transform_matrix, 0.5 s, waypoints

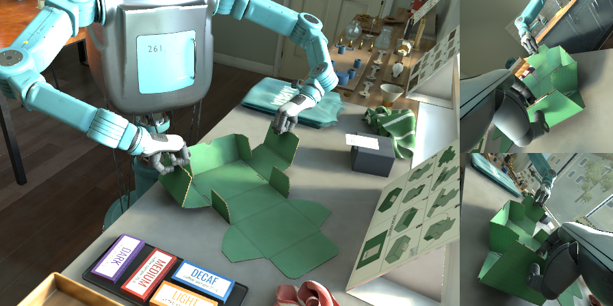R 523 -156 91, 5 30 -95, 16 94 30, 0, tips 16 34 107, 19 52 109, 7 46 66. L 507 184 90, 7 -29 -95, -23 93 -30, 1, tips 18 -33 106, 20 -48 104, 6 -48 70. Base. Camera 1247 -520 688, -68 49 -55, 54 84 8
right matrix: -0.986 0.158 0.053 0.523 0.166 0.940 0.299 -0.156 -0.002 0.304 -0.953 0.091; gripper: 0.000; thumb: 0.016 0.034 0.107; index: 0.019 0.052 0.109; middle: 0.007 0.046 0.066
left matrix: -0.971 -0.228 0.074 0.507 -0.240 0.925 -0.293 0.184 -0.001 -0.303 -0.953 0.090; gripper: 0.001; thumb: 0.018 -0.033 0.106; index: 0.020 -0.048 0.104; middle: 0.006 -0.048 0.070
base: 0.000 0.000 0.000

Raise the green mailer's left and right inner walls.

right matrix: -0.985 0.159 0.067 0.521 0.172 0.911 0.375 -0.090 -0.002 0.381 -0.925 0.132; thumb: 0.019 0.038 0.104; index: 0.021 0.042 0.101; middle: 0.007 0.045 0.062
left matrix: -0.970 -0.226 0.094 0.511 -0.245 0.899 -0.364 0.117 -0.002 -0.376 -0.927 0.132; gripper: 0.000; thumb: 0.018 -0.039 0.103; index: 0.021 -0.042 0.102; middle: 0.006 -0.047 0.066
